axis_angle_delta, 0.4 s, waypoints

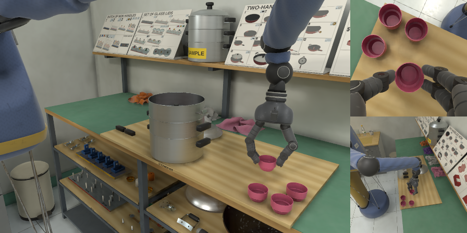R 691 -485 94, -19 -7 -98, -36 93 0, 46, tips 0 -35 176, 15 33 178, -15 34 178. Camera -45 -806 473, 68 67 -31, 70 -71 0

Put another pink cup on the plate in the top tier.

position: -2.0 7.4 7.8; rotation: -0.01 0.09 1.00 5.7; gripper: 3.2; thumb: 0.0 0.2 0.0; index: 0.0 -0.2 0.0; middle: 0.0 -0.2 0.0
